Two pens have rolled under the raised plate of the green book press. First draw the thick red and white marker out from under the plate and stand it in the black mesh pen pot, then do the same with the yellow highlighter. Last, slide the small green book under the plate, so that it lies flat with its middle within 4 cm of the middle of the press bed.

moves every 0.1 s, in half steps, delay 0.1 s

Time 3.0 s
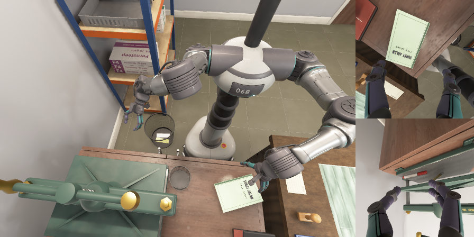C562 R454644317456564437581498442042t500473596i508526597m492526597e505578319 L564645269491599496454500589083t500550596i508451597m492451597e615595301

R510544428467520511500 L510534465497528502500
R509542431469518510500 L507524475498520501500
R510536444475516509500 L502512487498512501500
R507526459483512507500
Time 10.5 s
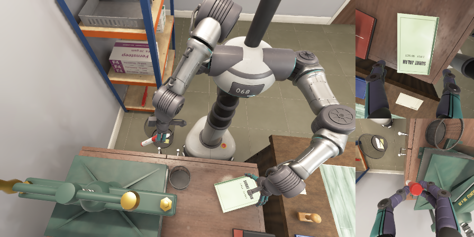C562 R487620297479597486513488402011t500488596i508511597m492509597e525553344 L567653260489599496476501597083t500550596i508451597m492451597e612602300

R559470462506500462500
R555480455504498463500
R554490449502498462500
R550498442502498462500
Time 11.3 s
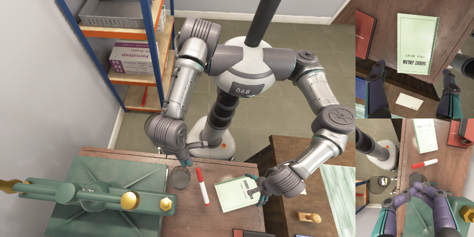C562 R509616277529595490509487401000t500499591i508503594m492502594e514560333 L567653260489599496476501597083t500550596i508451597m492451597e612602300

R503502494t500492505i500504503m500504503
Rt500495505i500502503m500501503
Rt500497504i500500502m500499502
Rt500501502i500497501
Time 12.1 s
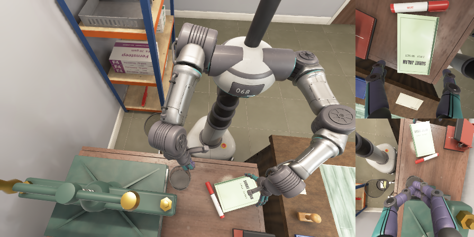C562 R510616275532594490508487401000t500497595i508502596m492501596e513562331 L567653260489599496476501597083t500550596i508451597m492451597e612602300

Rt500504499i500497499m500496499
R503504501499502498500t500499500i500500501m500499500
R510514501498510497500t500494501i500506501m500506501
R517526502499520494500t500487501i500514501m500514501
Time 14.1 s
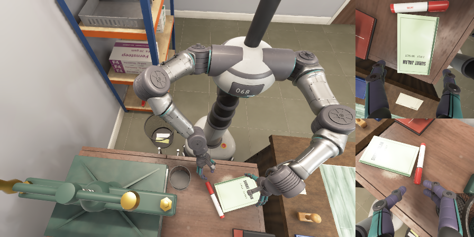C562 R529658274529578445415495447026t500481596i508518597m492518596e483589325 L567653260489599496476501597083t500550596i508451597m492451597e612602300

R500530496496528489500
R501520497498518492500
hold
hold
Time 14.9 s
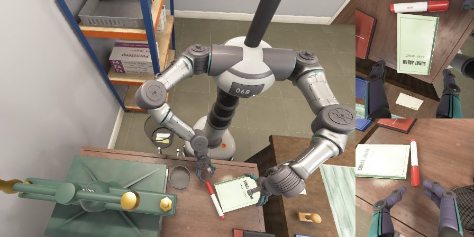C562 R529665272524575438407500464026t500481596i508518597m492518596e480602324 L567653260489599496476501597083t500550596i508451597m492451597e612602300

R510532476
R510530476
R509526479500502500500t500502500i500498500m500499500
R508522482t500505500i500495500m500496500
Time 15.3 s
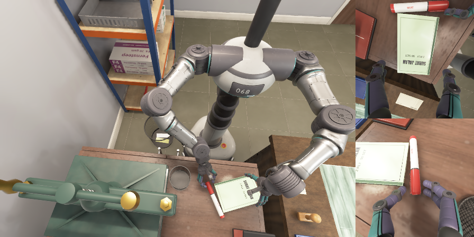C562 R531672267524575439407500464026t500481596i508518597m492518596e484606321 L567653260489599496476501597083t500550596i508451597m492451597e612602300

R506518485
Rt500505500i500495500m500496500
R502502499t500505500i500495500m500496500
Rt500503500i500495500m500496500
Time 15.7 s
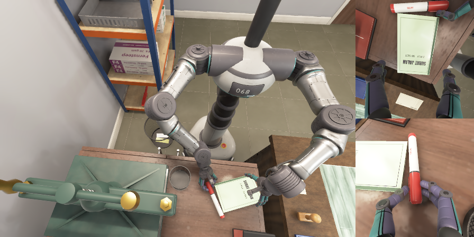C562 R532675264524575438407500464017t500486596i508513597m492515597e487609318 L567653260489599496476501597083t500550596i508451597m492451597e612602300

R500500500t500499500i500495500m500501500
Rt500505498i500497499m500497499
Rt500513495i500493497m500491497
Rt500520490i500488494m500486494
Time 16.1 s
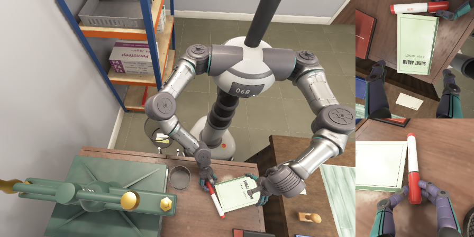C562 R532675264524575438407500464014t500486596i508510597m492514597e487609318 L567653260489599496476501597083t500550596i508451597m492451597e612602300

Ri500487494m500486494
Ri500486494m500485494
Rt500512495i500490496m500489497
R500496500m500489496
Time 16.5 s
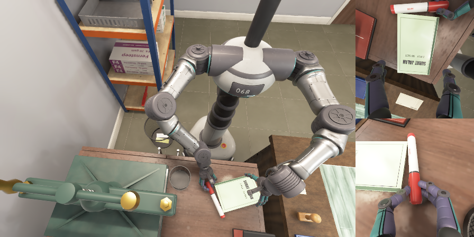C562 R532675264524575438407500464011t500489595i508510596m492513596e487609318 L567653260489599496476501597083t500550596i508451597m492451597e612602300

R498482501501498502500
R497466502503496505500
R489452504511490512500
R481442506518486520500e531400498
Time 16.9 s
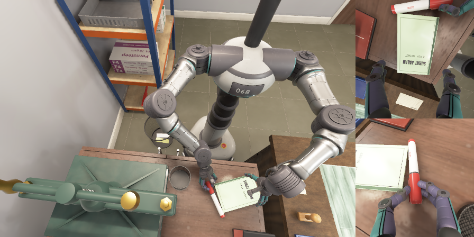C562 R531671264523576439407499463011t500489596i508510596m492513597e487605318 L567653260489599496476501597083t500550596i508451597m492451597e612602300

R471432505521484525500e541392507
R466428505522484527500e529412516
R463426507519484526500
R461428513521482525500
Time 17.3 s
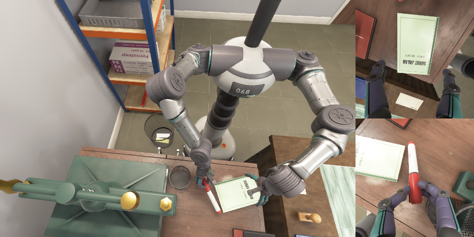C562 R525656266514588455414488451011t500489596i508509596m492513597e494585320 L567652260489599496476501597083t500550596i508451597m492451597e612602300

R459430514521482525500
R459430514521482525500
R458430515521482525500
R459432516521482525500
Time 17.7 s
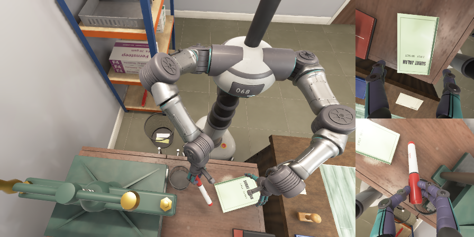C562 R516641269502595470423482438011t500489596i508509596m492513597e490579325 L567653260489599496476501597083t500550596i508451597m492451597e612602300

R456434516521482525500
R456438516522482527500
R459446514522482527500
R464456513521482525500
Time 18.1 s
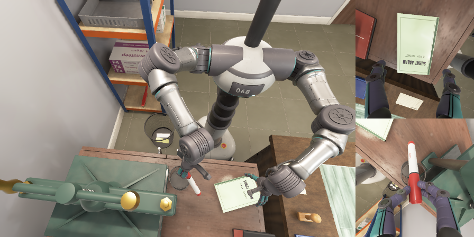C562 R506628272487598484436480426011t500489596i508509596m492513597e490574329 L567653260489599496476501597083t500550596i508451597m492451597e612602300

R470466512521482525500
R475474509523482524500
R482482505523484524500
R487488505523484524500
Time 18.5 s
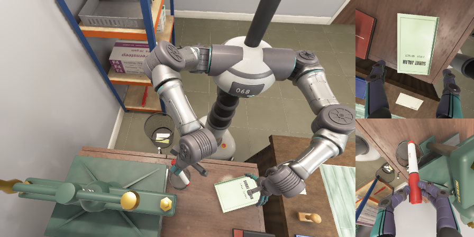C562 R500621275471596497450483415011t500489596i508509596m492513597e493572328 L567653260489599496476501597083t500550596i508451597m492451597e612602300

R489492504522484527500
R490494503522484527500
R493498504523484524500
R493500504522486522500
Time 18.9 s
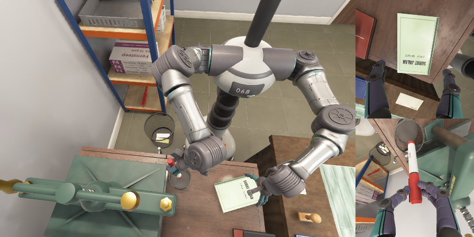C562 R498619276454588508463489408011t500489596i508509596m492513597e499573324 L567653260489599496476501597083t500550596i508451597m492451597e612602300

R495500503518488520500
R497500502512490514500
R501500502507494508500
hold
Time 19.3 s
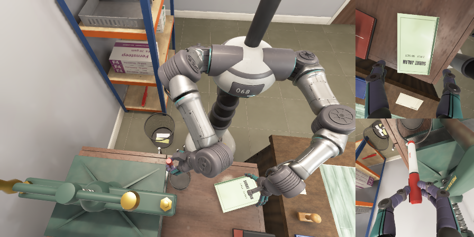C562 R496619276442581514472496404011t500489596i508509596m492513597e503574322 L567653260489599496476501597083t500550596i508451597m492451597e612602300

hold
hold
R500514500
R502528499497500499500
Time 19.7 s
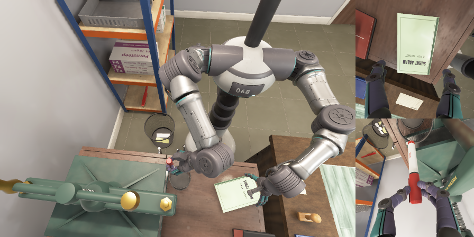C562 R497619276442580514472497404011t500489596i508509596m492513597e503574322 L567653260489599496476501597083t500550596i508451597m492451597e612602300

R503540498
R505548497
R505552497499500498500
R505552497496500497500
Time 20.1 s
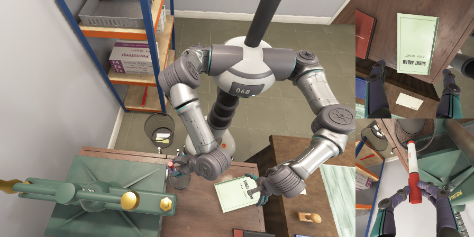C562 R497629275442580513472496404011t500489596i508509596m492513597e503577320 L567653260489599496476501597083t500550596i508451597m492451597e612602300

R506550499
R506550499
R505548497497500499500e509520488
R505544497t500510496i500494498m500491497
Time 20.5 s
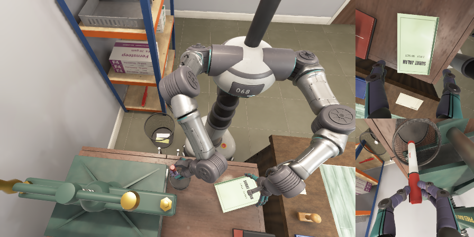C562 R498640275443581512472494404011t500489596i508509596m492513597e503582317 L567653260489599496476501597083t500550596i508451597m492451597e612602300

R504538500t500503499i500498499m500497499
R503530501t500499500i500501500m500501500
R502516499
Rt500499500i500501500m500501500
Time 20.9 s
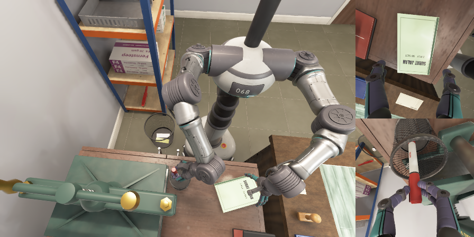C562 R499647275443581511472493404013t500488596i508510596m492514597e504586315 L567653260489599496476501597083t500550596i508451597m492451597e612602300

Ri500501500m500501500
Rt500497500i500503500m500503500
Rt500493500i500508500m500506500
Rt500492500i500510500m500507500
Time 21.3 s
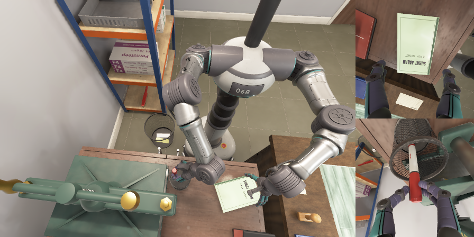C562 R499647274443581511472493404015t500486596i508511596m492515597e505586315 L567653260489599496476501597083t500550596i508451597m492451597e612602300

Rm500505500
Rm500502500
Rt500498500
hold
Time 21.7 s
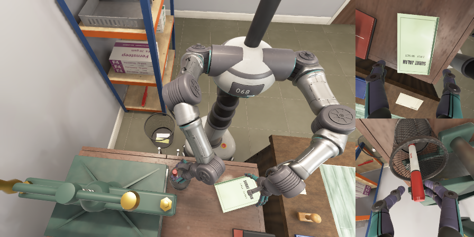C562 R499647274443581511472493404031t500479596i508521596m492521597e505586315 L567653260489599496476501597083t500550596i508451597m492451597e612602300

hold
hold
hold
hold
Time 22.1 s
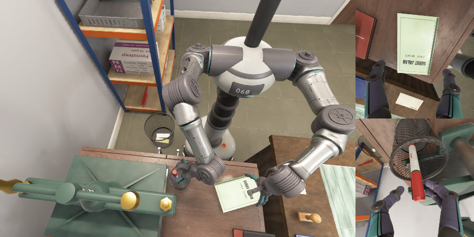C562 R499647274443581511472493404032t500478596i508521596m492521597e505586315 L567653260489599496476501597083t500550596i508451597m492451597e612602300

R500498500
R504484500
R509468500498502501500
R507456505494502510500
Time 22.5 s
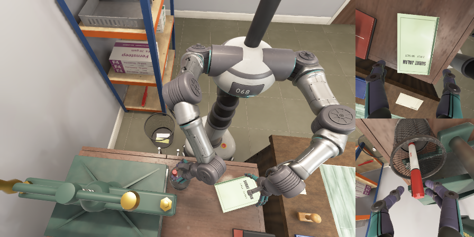C562 R500645274443581511472493404032t500478596i508521596m492521597e505586315 L567653260489599496476501597083t500550596i508451597m492451597e612602300

R502456512488504520500
R495472519483504528500
R488492523479504532500
R481502524477504533500
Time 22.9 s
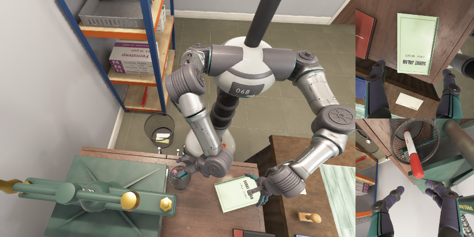C562 R500638276433574506471482406032t500478596i508521596m492521597e507580317 L567653260489599496476501597083t500550596i508451597m492451597e612602300

R481504524477504533500
R481504524478502531500
R481506524478500531500
R479506523476500532500
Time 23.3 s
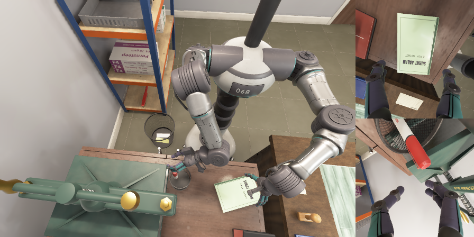C562 R495639282416554496477458412032t500478596i508521596m492521597e510577318 L567653260489599496476501597083t500550596i508451597m492451597e612602300

R479506523474498531500
R479508523473494529500
R479510523475490528500
R478510522474488526500
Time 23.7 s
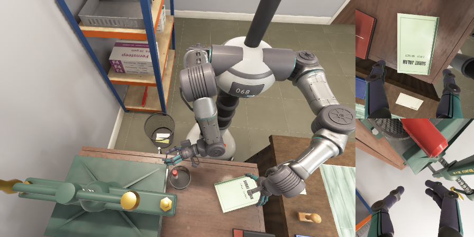C562 R491640286406532485492439421032t500478596i508521596m492521597e515578317 L567653260489599496476501597083t500550596i508451597m492451597e612602300

R477510520474484524500
R475512521472480520500
R474512519473478517500
R475514516474476515500
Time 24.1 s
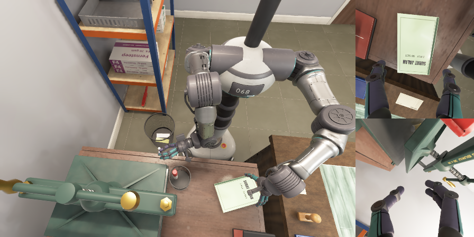C562 R485642291406511469512425435032t500478596i508521596m492521597e519582315 L567653260489599496476501597083t500550596i508451597m492451597e612602300

R474516515475472512500
R473518513476468507500
R473518513478468501500
R472518511480468497500
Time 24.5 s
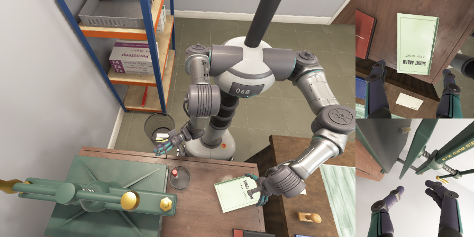C562 R480645293414497448530417454032t500478596i508521596m492521597e519590312 L567653260489599496476501597083t500550596i508451597m492451597e612602300

R471520509483466494500
R472520507484466488500
R472520504485466486500
R471522502488466484500
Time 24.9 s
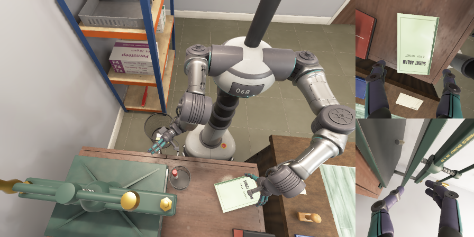C562 R474650294429494430534410473032t500478596i508521596m492521597e514598310 L567653260489599496476501597083t500550596i508451597m492451597e612602300

R473522501491468480500
R473522501492468477500
R475522500493470476500
R474522499495470475500
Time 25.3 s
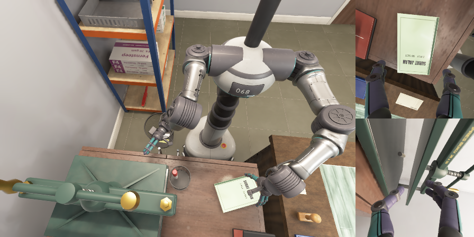C562 R469654294448498415525404487032t500478596i508521596m492521597e507605310 L567653260489599496476501597083t500550596i508451597m492451597e612602300

R474520499496470472500
R474520499496472472500
R476520498497474474500
R480518497497478479500
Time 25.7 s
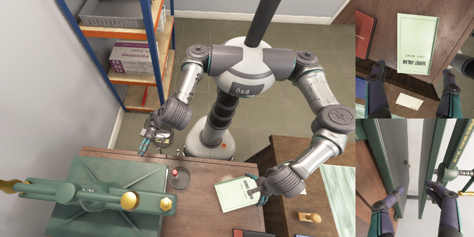C562 R463659294467504406508401493032t500478596i508521596m492521597e500610312 L567653260489599496476501597083t500550596i508451597m492451597e612602300

R486514499498484485500
R493506499500490491500
hold
hold
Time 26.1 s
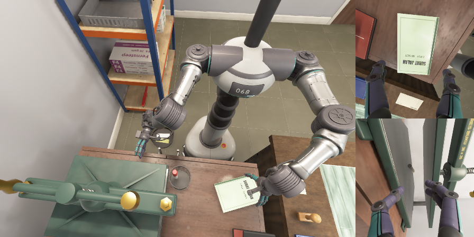C562 R461662293478506403498400494032t500478596i508521596m492521597e495614314 L567653260489599496476501597083t500550596i508451597m492451597e612602300

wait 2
Rt500503501i500499501m500499500
Rt500514502i500497502m500497503
Rt500529500i500491505m500492505
Rt500540493i500487505m500488505
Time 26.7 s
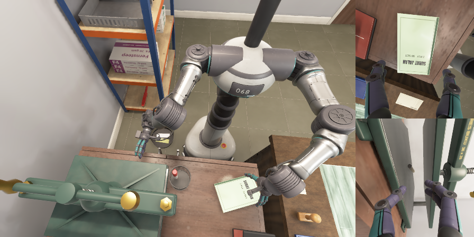C562 R461661293478506403499400494024t500485598i508520598m492520599e495614314 L567653260489599496476501597083t500550596i508451597m492451597e612602300

Rt500537487i500488504m500487503
Rm500491501
Ri500494500m500494500
Rt500509494i500490498m500491498
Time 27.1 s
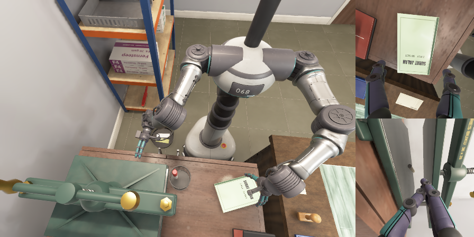C562 R461661293478506403499400494000t500515594i508515604m492515604e495614314 L567653260489599496476501597083t500550596i508451597m492451597e612602300

Rt500506495i500459476m500460478
Rt500499496i500453436m500452436
Rt500493495i500481413m500480412
Ri500509424m500509422
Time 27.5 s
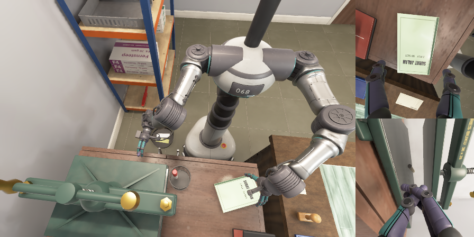C562 R461661293478506403499400494000t500513593i508475577m492476578e495614314 L567653260489599496476501597083t500550596i508451597m492451597e612602300

Rt500493497i500526454m500527453
Rt500493499i500521481
Ri500520483
Rt500496499i500521483m500522483
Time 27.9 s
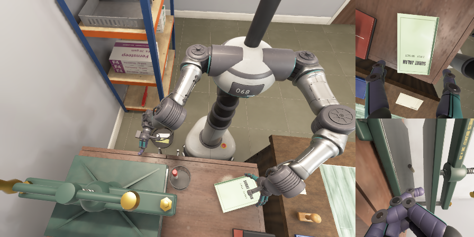C562 R461661293478506403499400494000t500507588i508476532m492475532e495614314 L567653260489599496476501597083t500550596i508451597m492451597e612602300

Rt500499499i500514486m500515485
Rt500502501i500500498m500501497
Rt500512500i500492531m500492530
Rt500514498i500519565m500519566
Rt500513496i500533566m500533567
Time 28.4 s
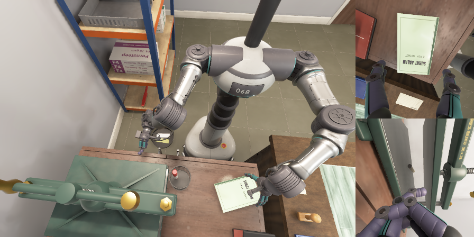C562 R461661293478506403499400494000t500513588i508468542m492468541e495614314 L567653260489599496476501597083t500550596i508451597m492451597e612602300

Rt500508495m500543552
Ri500535526
Rt500501499i500519509m500524509
Rt500499500i500516506m500517505
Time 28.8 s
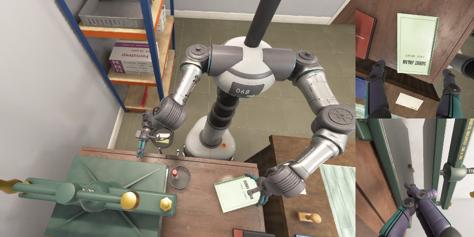C562 R461661293478506403499400494000t500524582i508490597m492491598e495614314 L567653260489599496476501597083t500550596i508451597m492451597e612602300

R504500491498504501500t500499500i500515505
R512500477494508501500
R517500456492512502500
R513500438490512503500t500498501
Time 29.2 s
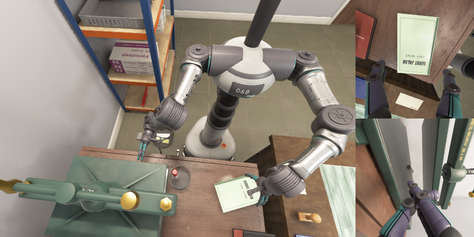C562 R463662290474503403499400497000t500526580i508495600m492495600e496613314 L567653260489599496476501597083t500550596i508451597m492451597e612602300

R501500424492510502500t500498501
R485500421t500498501
R476498421498500501500t500498501
R474498425498500501500t500498501
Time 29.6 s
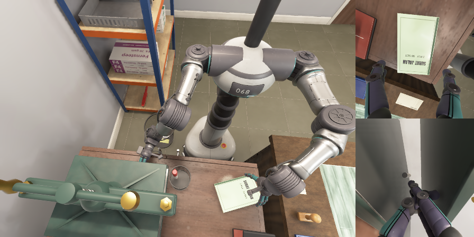C562 R462662274469498405500400502000t500526579i508495600m492496600e499612313 L567653260489599496476501597083t500550596i508451597m492451597e612602300

R476498433498500501500
R476498445498500501500t500498500i500511503
R478498457497500502500
R479498466
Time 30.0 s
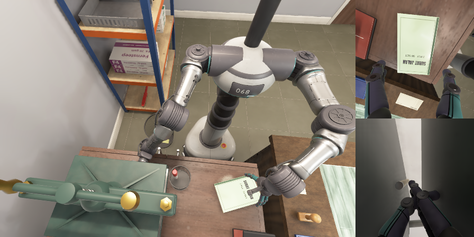C562 R456661260469496405501400503000t500526578i508496600m492496600e498615314 L567653260489599496476501597083t500550596i508451597m492451597e612602300

R480498472i500511503
R482498476i500511503
R486502483503500498500t500498500
R491506492510500497500t500496502i500511503
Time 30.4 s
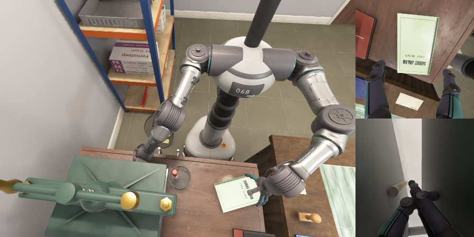C562 R452661254469496405502400504000t500525578i508496600m492496600e495620315 L567653260489599496476501597083t500550596i508451597m492451597e612602300

R497508499510500497500t500498501
hold
Rt500498501
R502498499
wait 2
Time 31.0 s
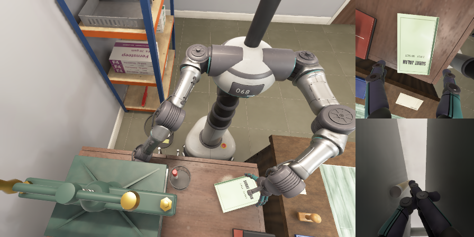C562 R452662254469501405500400499000t500525577i508496600m492496600e495620316 L567653260489599496476501597083t500550596i508451597m492451597e612602300

Rt500498502
R499500503502494499500t500498501
R501502506503484498500t500497502
R502506508508478498500t500498502
R500508509511480499500
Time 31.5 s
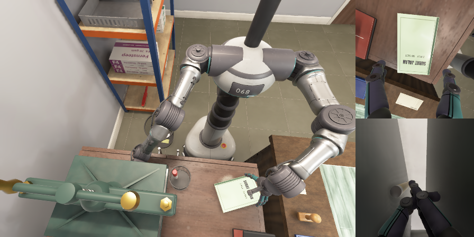C562 R452663254474502404499400498000t500525576i508496600m492497600e494620316 L567653260489599496476501597083t500550596i508451597m492451597e612602300

R501508506512484498500
R502508503515490498500
R501506502512496498500
R501504502508500498500
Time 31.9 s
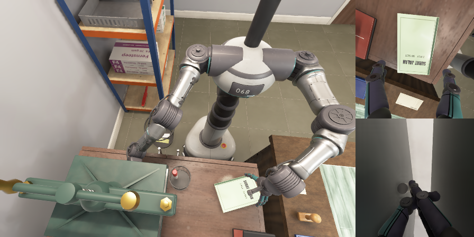C562 R452665255485512402498401488000t500525577i508496600m492497600e492620317 L567653260489599496476501597083t500550596i508451597m492451597e612602300

R503502505
R508500509i500511503m500512503
R516500516503504501500t500497502i500512503m500513503
R523500524503508501500t500498502i500513503m500514503
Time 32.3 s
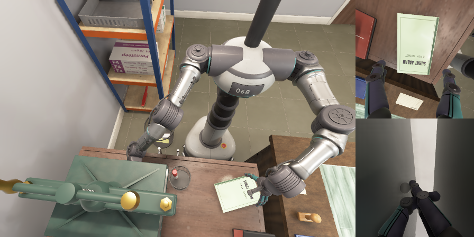C562 R453665256486515402498401485000t500525577i508497600m492498601e493618316 L567653260489599496476501597083t500550596i508451597m492451597e612602300

R528500530502512499500t500497502i500514503e530476483
R530500533502516499500i500514503m500515503e539474483
R534500536502518499500i500512503m500513502e533472486
R535500538503518501500i500510502m500511502e528474489
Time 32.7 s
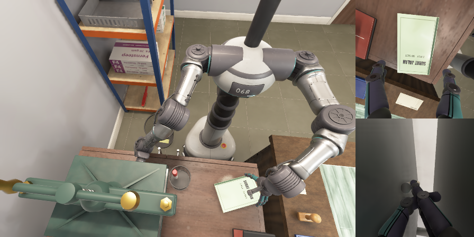C562 R458665262477517404496401483000t500526576i508498601m492499601e499613313 L567653260489599496476501597083t500550596i508451597m492451597e612602300

R535500538503516501500e529476491
R535500538502516499500t500498502i500512503e529484491
R535500538500516500500t500498502i500513503m500512503
R535500538500516500500t500496503i500512504m500513502
